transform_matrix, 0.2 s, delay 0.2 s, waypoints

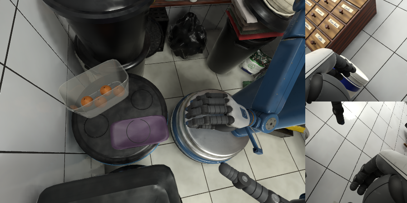R 399 71 823, 92 -12 -37, 35 -15 92, 29, tips 22 42 175, 30 92 177, 6 94 178, -18 96 173, -39 99 155. L 465 270 1021, 86 -51 -7, -51 -82 -25, 136, tips 21 15 175, 30 -148 177, 6 -149 178, -18 -150 173, -40 -147 146. Camera 583 143 1298, -12 -33 -93, -98 17 7
right matrix: 0.165 0.348 0.923 0.399 0.981 -0.154 -0.117 0.071 0.102 0.925 -0.367 0.823; gripper: 0.029; thumb: 0.022 0.042 0.175; index: 0.030 0.092 0.177; middle: 0.006 0.094 0.178; ring: -0.018 0.096 0.173; little: -0.039 0.099 0.155
left matrix: -0.067 -0.507 0.859 0.465 -0.253 -0.824 -0.507 0.270 0.965 -0.251 -0.073 1.021; gripper: 0.136; thumb: 0.021 0.015 0.175; index: 0.030 -0.148 0.177; middle: 0.006 -0.149 0.178; ring: -0.018 -0.150 0.173; little: -0.040 -0.147 0.146

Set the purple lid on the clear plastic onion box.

right matrix: 0.181 0.356 0.917 0.405 0.983 -0.064 -0.170 0.093 -0.002 0.932 -0.362 0.812; gripper: 0.035; thumb: 0.021 0.038 0.177; index: 0.030 0.095 0.178; middle: 0.006 0.095 0.178
left matrix: -0.069 -0.508 0.859 0.464 -0.253 -0.824 -0.507 0.269 0.965 -0.252 -0.072 1.021
